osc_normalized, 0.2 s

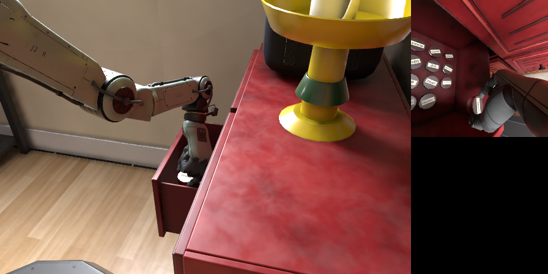R 523 163 191, -47 15 -87, -3 -99 -16, 28, tips 19 24 149, 20 88 150, 8 54 75, -13 52 67. Camera 176 -556 870, 41 72 -56, 86 -51 -1

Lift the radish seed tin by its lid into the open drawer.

[0.001, 0.001, -0.119, 0.000, 0.000, 0.000, 0.78, 0.000, 0.000, 0.000, 0.000, 0.000, 0.000, 0.000, 0.000, 0.000, 0.000, 0.000, 0.000]
